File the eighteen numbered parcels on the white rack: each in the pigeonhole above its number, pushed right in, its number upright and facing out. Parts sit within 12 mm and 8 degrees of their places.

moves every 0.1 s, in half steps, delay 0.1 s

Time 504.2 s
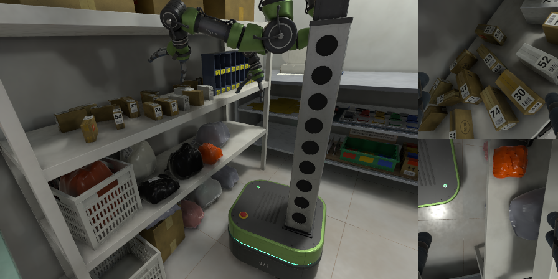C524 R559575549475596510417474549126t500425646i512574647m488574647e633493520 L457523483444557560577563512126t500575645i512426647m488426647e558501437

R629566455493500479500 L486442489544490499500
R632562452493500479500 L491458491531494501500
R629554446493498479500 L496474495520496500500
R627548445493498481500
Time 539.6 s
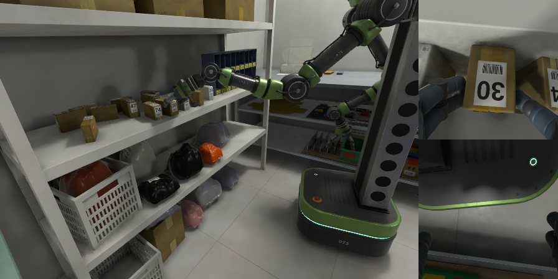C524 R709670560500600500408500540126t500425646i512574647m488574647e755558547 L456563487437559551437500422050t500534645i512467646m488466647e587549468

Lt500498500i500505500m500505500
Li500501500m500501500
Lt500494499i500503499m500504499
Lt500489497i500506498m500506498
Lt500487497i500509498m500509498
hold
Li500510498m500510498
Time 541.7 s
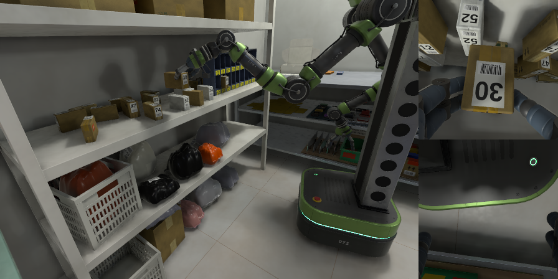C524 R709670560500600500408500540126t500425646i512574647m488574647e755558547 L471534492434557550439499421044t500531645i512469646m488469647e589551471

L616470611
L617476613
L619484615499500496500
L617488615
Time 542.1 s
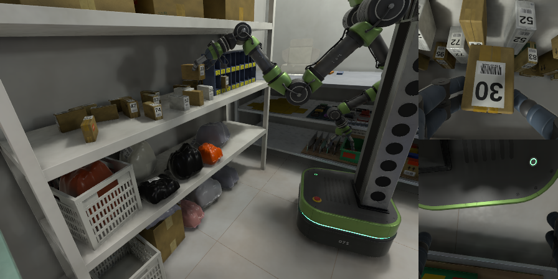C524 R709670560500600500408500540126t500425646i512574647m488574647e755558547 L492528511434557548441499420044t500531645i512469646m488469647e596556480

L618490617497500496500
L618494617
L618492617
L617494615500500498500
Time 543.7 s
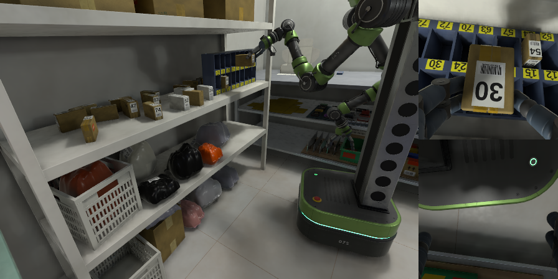C524 R709671560500600500408500540126t500425646i512574647m488574647e755558547 L566524592436559548440500420044t500531645i512469646m488469647e632555522

L574496614
L555496601500504502500
L530496578
L515496554
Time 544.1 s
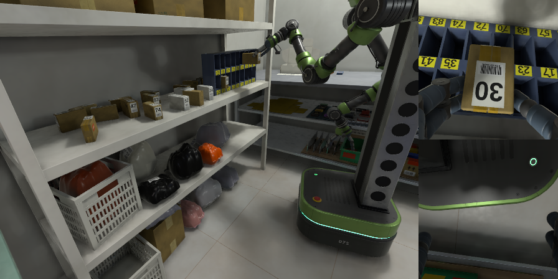C524 R710671560500600500408500540126t500425646i512574647m488574647e755558547 L578524611436559549438500421044t500531645i512469646m488469647e639547532

L506498529
hold
hold
hold
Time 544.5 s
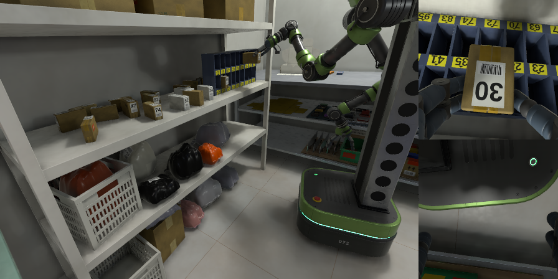C524 R710671560500600500408500540126t500425646i512574647m488574647e755558547 L580524617436559550438499422044t500531645i512469646m488469647e640543536

hold
hold
L499498496
L499498494
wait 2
L499500496
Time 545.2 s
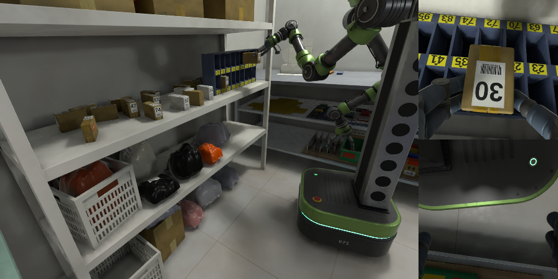C524 R710671560500600500408500540126t500425646i512574647m488574647e755558547 L579524617436559550438500422044t500531645i512469646m488469647e640544536

hold
hold
L491498504
L478498511502502500500
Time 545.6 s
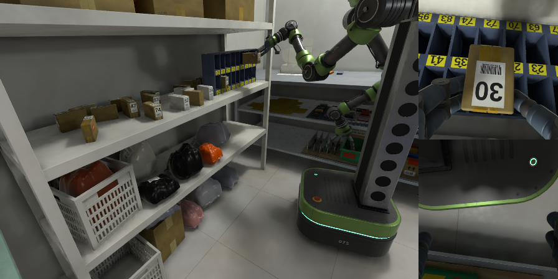C524 R710671560500600500408500540126t500425646i512574647m488574647e755558547 L579524617436559550438500422044t500531645i512469646m488469647e640544536

L465500519
L460500526
L459502531
L459502531
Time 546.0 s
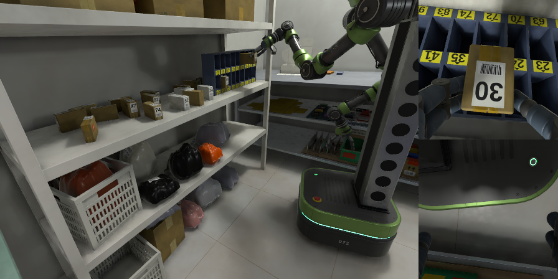C524 R710670560500600500408500540126t500425646i512574647m488574647e755558547 L574524620437559551437500422044t500531645i512469646m488469647e637542537

L457506531
L457508531
L461508528
L468504523
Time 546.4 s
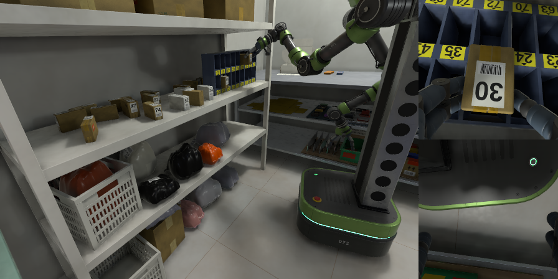C524 R710671560500600500408500540126t500425646i512574647m488574647e755558547 L567525626437559551437500422044t500531645i512469646m488469647e634537539

L480502514
hold
hold
hold
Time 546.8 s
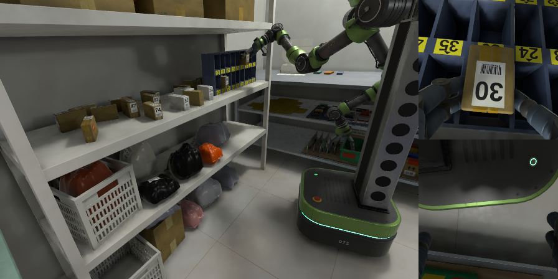C524 R710671560500600500408500540126t500425646i512574647m488574647e755558547 L563526629437559551437500422044t500531645i512469646m488470647e631533541

Lt500492499i500507499m500507499
Lt500497500i500502500m500503500
Lt500501500i500499500m500499500
Lt500502500i500498500m500498500
Lt500503500i500497500m500496500
Lt500503500i500497500
hold
Lt500502500i500499500
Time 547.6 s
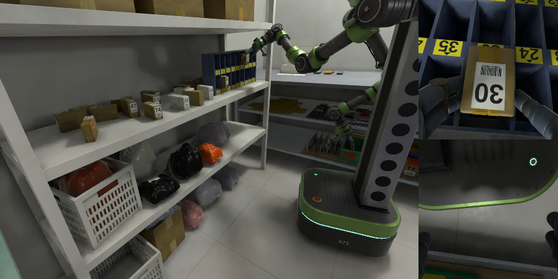C524 R709671560500600500408500540126t500425646i512574647m488574647e755558547 L563526629437559551437500422051t500534645i512466646m488466647e631534541

L503498495
L512498489
L525498481i500499500
L539498470
L547498462
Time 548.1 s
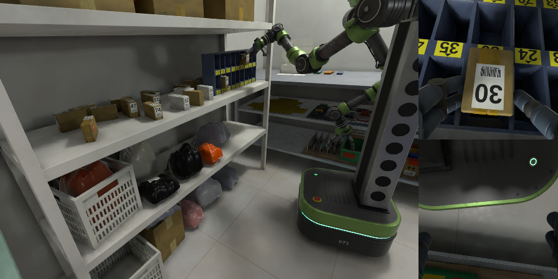C524 R709670560500600500408500540126t500425646i512574647m488574647e755558547 L563526628437559551437500422053t500536645i512466646m488465647e632535540

L544498465
L532498469
L510502471
L492506469
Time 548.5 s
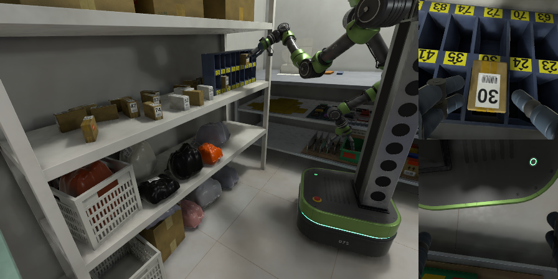C524 R710670560500600500408500540126t500425646i512574647m488574647e755558547 L571526623437558551437500422053t500536645i512465646m488465647e636540537

L477510466500502500500
L471510469
L470506484500502500500
L469502500
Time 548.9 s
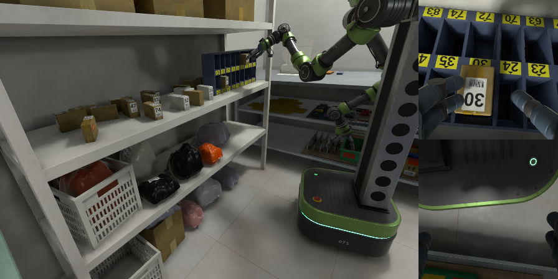C524 R710671560500600500408500540126t500425646i512574647m488574647e755558547 L569528618438558552436500423054t500536645i512465646m488465647e635544534

L474500513
L477498517
L484498511
hold
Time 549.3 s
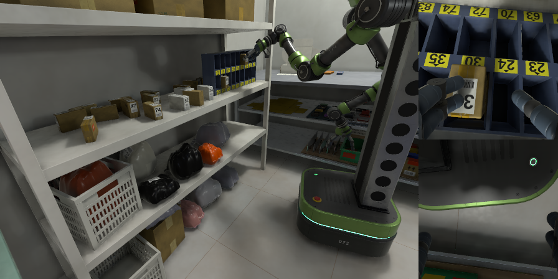C524 R710671560500600500408500540126t500425646i512574647m488574647e755558547 L565528618438559552436500423054t500536645i512465646m488465647e632543535

hold
hold
Lm500497500
Lm500496501
L503498493t500499500i500501500m500498501
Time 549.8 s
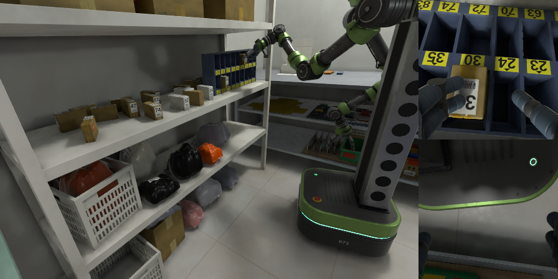C524 R710670560500600500408500540126t500425646i512574647m488574647e755558547 L563528619438559552436500423053t500536645i512465646m488467646e632542535

L513498485
L518500470
L517502452500500498500
L497504427m500501500
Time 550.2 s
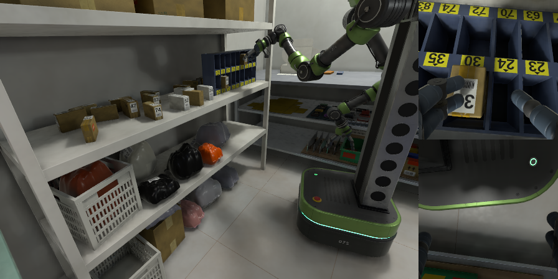C524 R710671560500600500408500540126t500425646i512574647m488574647e755558547 L564528618438559552436500423053t500535645i512465646m488465647e632543534

L470506404497502496500
L442510385497502495500
L420512376497504495500
L407512372
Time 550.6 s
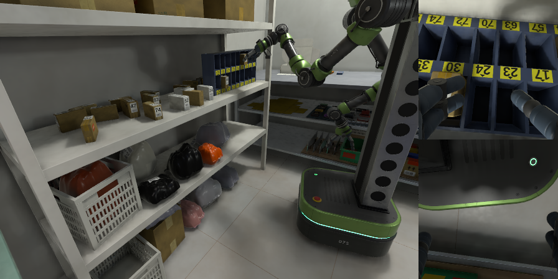C524 R710671560500600500408500540126t500425646i512574647m488574647e755558547 L561529604439560552435501424052t500535645i512465646m488466647e631551527

L398512372497504496500
L395512374
L393512375497502496500
L393514375498502498500
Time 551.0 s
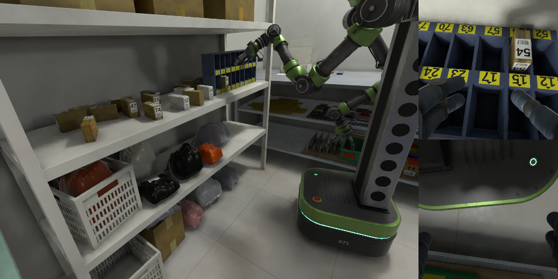C524 R709670560500600500408500540126t500425646i512574647m488574647e755558547 L545532583442563552434501425052t500535645i512466646m488466647e622557515

L393512375498504498500
L393514375
L393512375500504500500
L393512375500504500500
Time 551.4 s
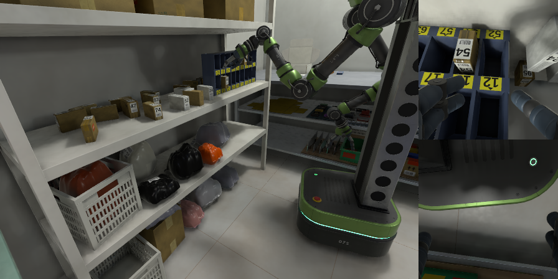C524 R709670560500600500408500540126t500425646i512574647m488574647e755558547 L529534565444564553432501427052t500535645i512466646m488466647e614559504

L393512375
L393514375500504500500
L395514376
L395512374500504502500
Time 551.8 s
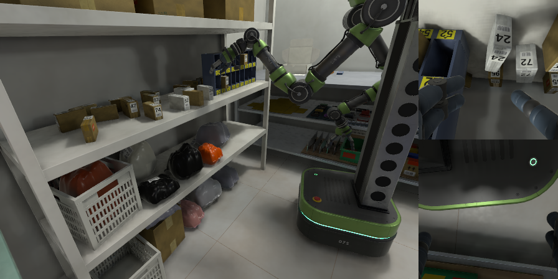C524 R709670560500600500408500540126t500425646i512574647m488574647e755558547 L508537542446564554430502428052t500535645i512466646m488466647e605559493

L397512374500504502500
L397514374500504502500
L397514374502504502500
L397514374503504504500
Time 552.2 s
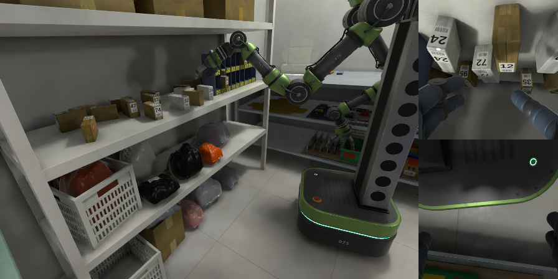C524 R709670560500600500408500540126t500425646i512574647m488574647e755558547 L490540521447564556428502430052t500535645i512466646m488466647e597557482

L398516372
L399518374501504504500
L399518374501504504500
L398522378503504505500
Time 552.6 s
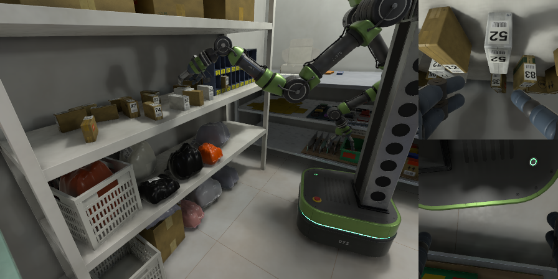C524 R709670560500600500408500540126t500425646i512574647m488574647e755558547 L475542502448563558427502432052t500535645i512466646m488466647e588551471

L398526380503502505500
L405532393503502505500
L417536411
L434536438501500506500
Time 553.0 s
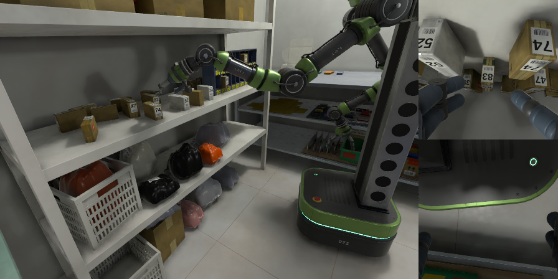C524 R709670560500600500408500540126t500425646i512574647m488574647e755558547 L455547479448561560425501434052t500535645i512466646m488466647e579540461

L453532461
L472522481
L487510495
hold
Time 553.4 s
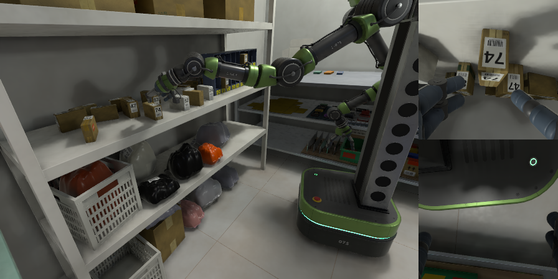C524 R709670560500600500408500540126t500425646i512574647m488574647e755558547 L445553470447559561424500435052t500535645i512466646m488466647e573531456

hold
hold
L502498502
hold
L500504502
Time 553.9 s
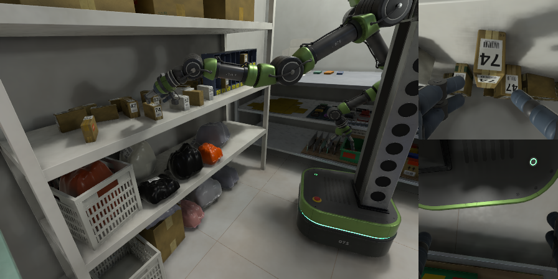C524 R709670560500600500408500540126t500425646i512574647m488574647e755558547 L444554470447559561425500434052t500535645i512466646m488466647e573530456

L499516504
L498530509
L496540511
L494542511
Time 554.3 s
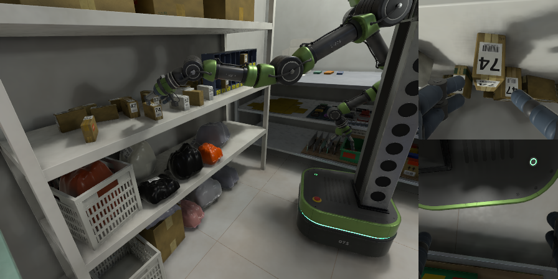C524 R709670560500600500408500540126t500425646i512574647m488574647e755558547 L444556470447559561425500434052t500535645i512466646m488466647e573530456

L496538509
L497528507
hold
L502504502
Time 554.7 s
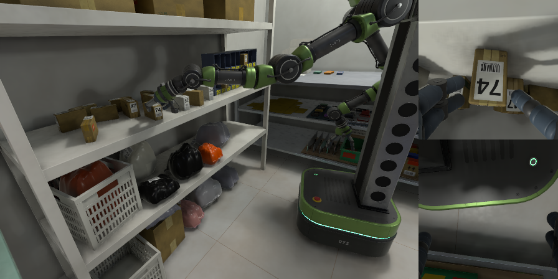C524 R709670560500600500408500540126t500425646i512574647m488574647e755558547 L443563472447559561425500434052t500535645i512466646m488466647e572528457

L502498500
hold
hold
Lt500496500i500504500m500505500
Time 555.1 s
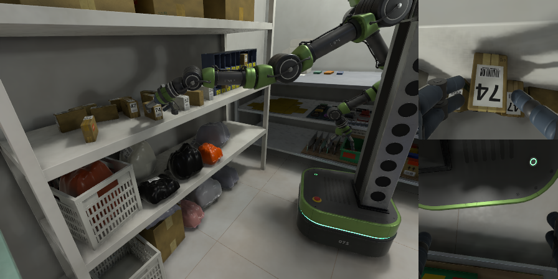C524 R709670560500600500408500540126t500425646i512574647m488574647e755558547 L442564472447559561425500434052t500535645i512466646m488466647e572528457

Lt500495500i500505500
Lm500505499
Lt500495500i500505500m500506499
Lt500495500i500504500m500505500
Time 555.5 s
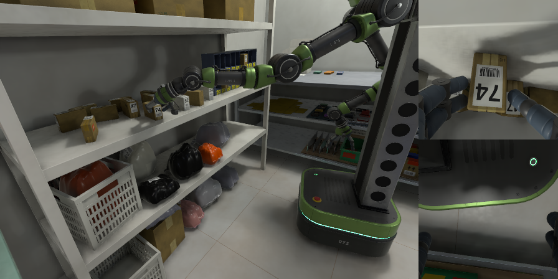C524 R709670560500600500408500540126t500425646i512574647m488574647e755558547 L442564472447559561425500434043t500531645i512470646m488470647e571528457

Lt500495500i500505500m500504500
Lt500495500i500504500m500499500
Lt500501500i500501500m500499500
Lt500496499i500502499m500504499
Lt500492498i500506499m500507499
Lt500488497i500508498m500510498
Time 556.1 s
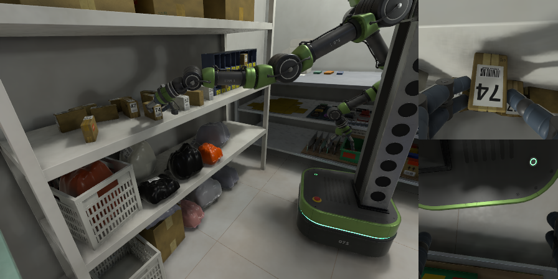C524 R709670560500600500408500540126t500425646i512574647m488574647e755558547 L442564472447559561425500434038t500527646i512473647m488472647e571528457

hold
Li500509498
Lm500509498
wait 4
L503496505
hold
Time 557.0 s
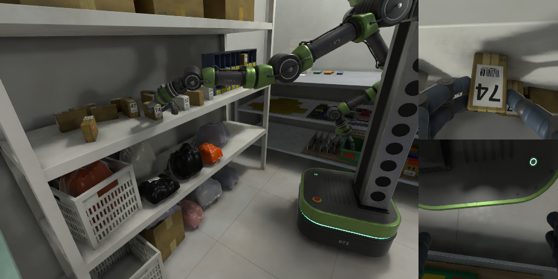C524 R709670560500600500408500540126t500425646i512574647m488574647e755558547 L442564472447559561425500434035t500526645i512474646m488474646e571528457

hold
hold
L504480501
L507460503
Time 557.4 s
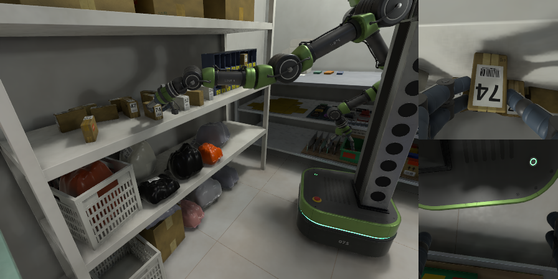C524 R709670560500600500408500540126t500425646i512574647m488574647e755558547 L442564473447559561425500434035t500526645i512474646m488474646e572528457

L517438511502500502500
L529428523
L549418539503498504500
L564410552503496504500
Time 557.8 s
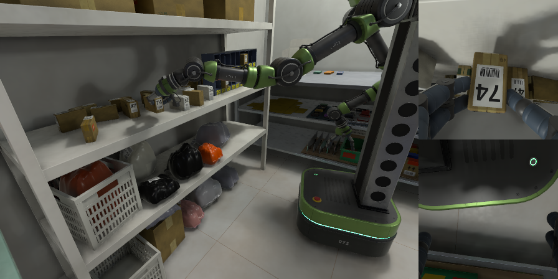C524 R709670560500600500408500540126t500425646i512574647m488574647e755558547 L445555475446558561425500434035t500526645i512474646m488474646e573531458

L583410567505494503500
L595414575505494503500
L600428582505494503500
L603440583
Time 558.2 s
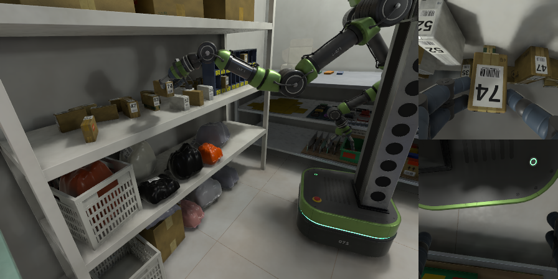C524 R709670560500600500408500540126t500425646i512574647m488574647e755558547 L458540485443556560427500431035t500526645i512474646m488474646e581543463

L608454590500496502500
L616462597500496500500
L623472604500496498500
L628480607500496498500
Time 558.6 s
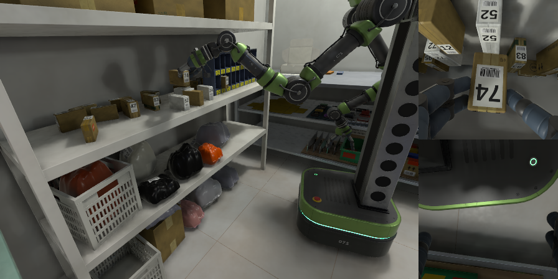C524 R709670560500600500408500540126t500425646i512574647m488574647e755558547 L476533500441555559429499429035t500526645i512474646m488474646e590552471

L630488606500496498500
L630494606498496498500
L630498606
L630500608497498496500
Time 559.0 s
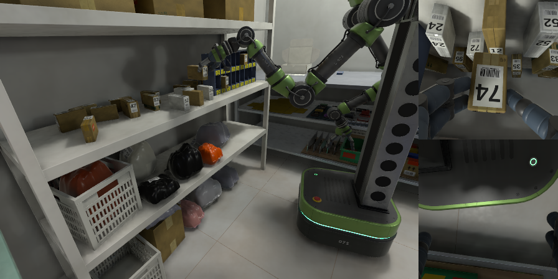C524 R709670560500600500408500540126t500425646i512574647m488574647e755558547 L498531518439556556432499427035t500526645i512474646m488474646e600560480

L628504607499498496500
L625508605499496496500
L623514602
L620516600497498496500
